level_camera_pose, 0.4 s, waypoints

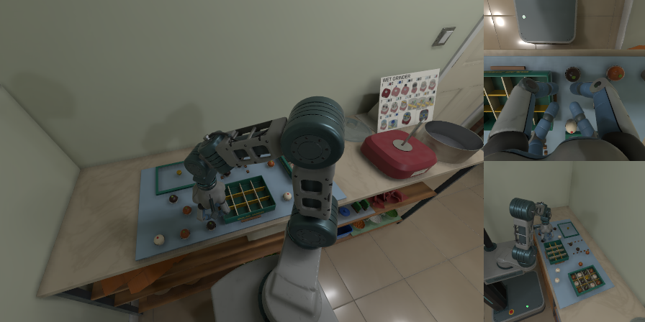R -105 624 348, 0 100 1, -89 0 47, 35, tips 0 -27 158, 27 0 157, 0 27 157, -27 0 157. Base. Camera 705, 0 73 69, 100 0 0
R474656337500600501411500547035t500500500i500500500m500500500r500500500 B500500500

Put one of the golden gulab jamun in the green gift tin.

R450658321500600500411500546036i499500500m500499500
